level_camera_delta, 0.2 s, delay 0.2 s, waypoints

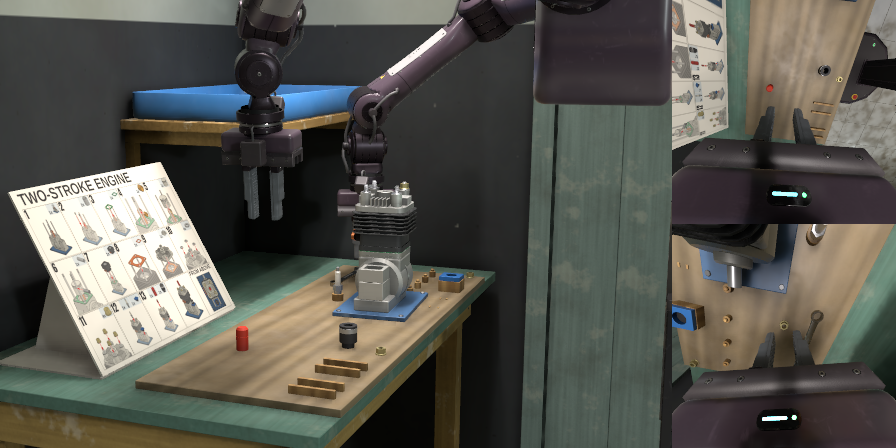R 61 396 1932, 1 100 -1, -100 1 4, 25. L -105 242 1484, 3 99 10, 96 0 -30, 26. Base. Camera 475, 0 17 98, 100 0 0

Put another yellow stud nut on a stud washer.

R500521501500496501500 L501500500500500500500 B500500500
